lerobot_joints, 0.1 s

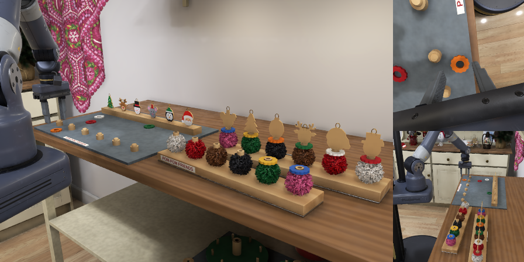R joints -34 47 84 0 49 -47, 455 268 55, -1 0 -100, -99 17 1, 49. Torso joints 518. Base. Camera -386 -686 348, 86 42 -29, 43 -90 -3
{"j1.pos": -34.0, "j2.pos": 47.0, "j3.pos": 84.2, "j4.pos": 0.3, "j5.pos": 49.4, "j6.pos": -46.6, "grip.pos": 45, "t1.pos": 517.6, "forward.pos": 0.0, "left.pos": 0.0, "turn_left.pos": 0.0}

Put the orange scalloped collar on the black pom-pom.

{"j1.pos": -33.8, "j2.pos": 46.8, "j3.pos": 84.6, "j4.pos": 0.2, "j5.pos": 49.2, "j6.pos": -46.7, "grip.pos": 45, "t1.pos": 517.6, "forward.pos": -0.1, "left.pos": -0.1, "turn_left.pos": 0.0}
